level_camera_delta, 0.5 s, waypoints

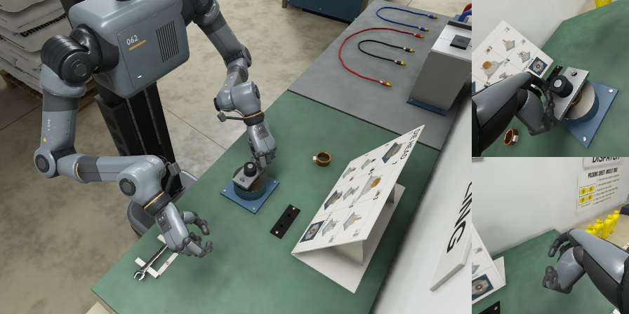R -83 735 374, 71 70 7, 11 -1 -99, 9, tips 17 28 108, 26 64 109, 6 44 75, -13 40 66. L 54 825 689, 1 100 1, -49 0 87, 1, tips 16 -34 107, 25 -59 108, 6 -44 70, -13 -41 62. Base. Camera 918, -2 76 65, 100 3 0

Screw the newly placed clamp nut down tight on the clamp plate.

R499500499500500500499t500500500i500500500m500501500r500500500 L496499501498387499503t500501500i500498501m500500505r500501504
